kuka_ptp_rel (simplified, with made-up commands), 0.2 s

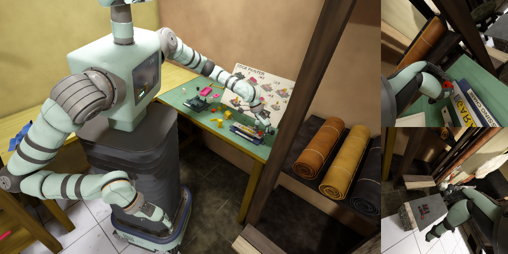R joints -36 31 2 141 39 -69 34, 242 -321 65, 0 0 -100, 100 0 0, 81, tips 13 -10 103, 18 89 104, 3 90 105. L joints 35 48 -38 90 63 -59 29, 539 243 57, -1 1 -100, -91 41 1, 14, tips 14 -26 104, 20 -51 105, 5 -53 105. Torso joints 256. Base. Camera 439 -581 725, -23 73 -64, 95 30 0

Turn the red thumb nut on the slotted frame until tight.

R: PTP_REL {A1 0.03, A2 -0.03, A3 -0.03, A4 0.04, A5 -0.03, A6 -0.09, A7 0.04}
L: PTP_REL {A1 4.70, A2 0.69, A3 -2.33, A4 -9.75, A5 27.81, A6 -0.63, A7 -40.36}
L: GRIP(0.0)
L: SET_thumb({thumb_x 0.2, thumb_y 3.3, thumb_z 1.9})
L: SET_index({index_x 0.3, index_y -1.6, index_z 1.6})
L: SET_middle({middle_x 0.0, middle_y -1.5, middle_z 0.3})
